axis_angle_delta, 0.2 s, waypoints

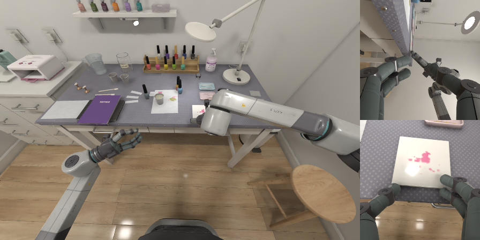R 644 -97 776, 66 -1 -75, 10 -99 10, 62, tips 0 -40 146, 12 39 147, -12 39 147. L 539 207 790, 58 -82 4, -2 3 100, 28, tips 0 23 145, 12 -23 146, -12 -22 146. Camera 263 3 1243, 62 2 -78, 3 -100 -1

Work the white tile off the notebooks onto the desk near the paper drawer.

right position: -0.7 0.2 3.3; rotation: 0.32 -0.53 -0.79 0.3; gripper: 8.2; thumb: 0.0 -1.0 0.0; index: 0.0 1.0 0.0; middle: 0.0 1.1 -0.1
left position: 0.0 0.1 0.1; gripper: 2.9; thumb: 0.0 0.0 0.0; index: 0.0 0.0 0.0; middle: 0.0 0.0 0.0
